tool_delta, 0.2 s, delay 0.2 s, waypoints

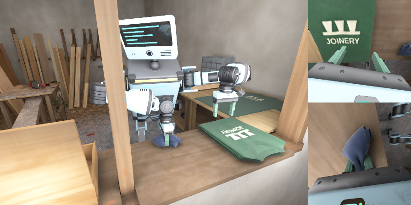R 50 462 677, 0 100 1, -18 0 98, 22. L 351 329 722, 1 100 0, -99 1 -12, 78. Base. Camera 477, -1 34 94, 100 3 0

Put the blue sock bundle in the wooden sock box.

R514497447500501500499 L500500500 B500500500
